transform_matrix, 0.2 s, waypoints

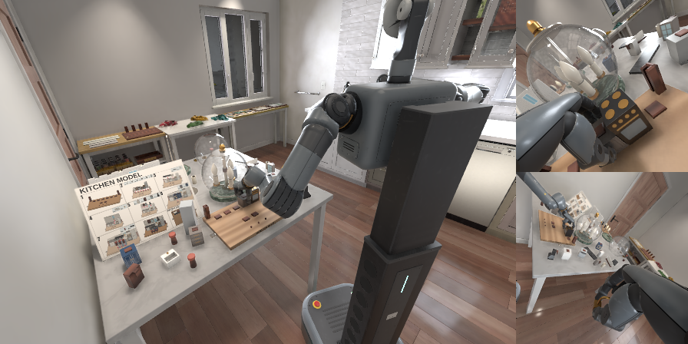R 511 -251 1205, 1 0 -100, 42 91 0, 1, tips 17 35 123, 25 60 124, 6 45 64, -14 43 56. L 385 453 915, 9 4 -100, -91 -41 -10, 45, tips 16 -15 124, 26 -77 125, 6 -77 124, -14 -43 57. Base. Camera -527 587 1524, 87 -20 -45, -25 -97 -5
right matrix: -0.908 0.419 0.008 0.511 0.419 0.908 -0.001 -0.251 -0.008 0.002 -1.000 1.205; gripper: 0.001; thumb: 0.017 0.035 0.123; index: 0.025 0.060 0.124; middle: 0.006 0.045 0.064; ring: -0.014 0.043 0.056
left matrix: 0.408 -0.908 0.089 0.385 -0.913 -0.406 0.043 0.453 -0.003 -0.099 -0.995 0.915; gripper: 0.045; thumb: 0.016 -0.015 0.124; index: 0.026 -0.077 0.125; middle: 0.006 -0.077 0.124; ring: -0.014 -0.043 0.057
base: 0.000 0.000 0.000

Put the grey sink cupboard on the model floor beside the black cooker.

right matrix: -0.907 0.421 0.010 0.511 0.422 0.907 -0.001 -0.250 -0.010 0.004 -1.000 1.205; gripper: 0.000; thumb: 0.019 0.041 0.121; index: 0.024 0.053 0.122; ring: -0.013 0.043 0.057
left matrix: 0.405 -0.909 0.097 0.384 -0.914 -0.402 0.043 0.452 0.000 -0.107 -0.994 0.912; gripper: 0.051; thumb: 0.017 -0.011 0.124; index: 0.026 -0.079 0.125; middle: 0.006 -0.079 0.124; ring: -0.013 -0.043 0.057
base: 0.000 0.000 -0.001
